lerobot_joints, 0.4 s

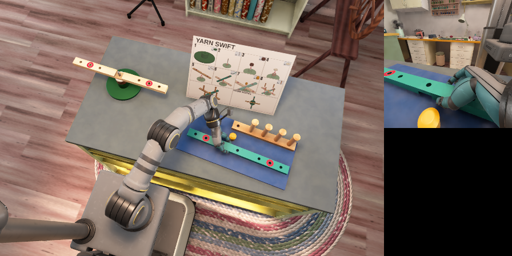R joints 12 67 -10 65 145 -89 15, 420 -286 31, -10 -70 -71, -99 10 5, 19, tips 12 17 104, 13 59 105, 5 38 53. Torso joints 491. Base. Camera 44 -230 1184, 34 10 -94, 27 -96 0
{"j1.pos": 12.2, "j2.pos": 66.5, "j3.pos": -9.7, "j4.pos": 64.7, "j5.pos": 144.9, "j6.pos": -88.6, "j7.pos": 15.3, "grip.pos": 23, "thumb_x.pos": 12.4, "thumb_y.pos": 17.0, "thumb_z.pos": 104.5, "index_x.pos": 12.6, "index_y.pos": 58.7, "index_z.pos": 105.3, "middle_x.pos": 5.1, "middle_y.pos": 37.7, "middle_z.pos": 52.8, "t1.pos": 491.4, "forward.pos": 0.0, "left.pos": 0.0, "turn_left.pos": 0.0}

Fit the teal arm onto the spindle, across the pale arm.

{"j1.pos": 8.4, "j2.pos": 58.7, "j3.pos": -10.4, "j4.pos": 73.6, "j5.pos": 142.7, "j6.pos": -88.8, "j7.pos": 18.4, "grip.pos": 5, "thumb_x.pos": 14.1, "thumb_y.pos": 39.4, "thumb_z.pos": 98.4, "index_x.pos": 15.0, "index_y.pos": 38.6, "index_z.pos": 98.4, "middle_x.pos": 5.1, "middle_y.pos": 37.7, "middle_z.pos": 52.7, "t1.pos": 491.5, "forward.pos": 0.1, "left.pos": 0.2, "turn_left.pos": 0.0}
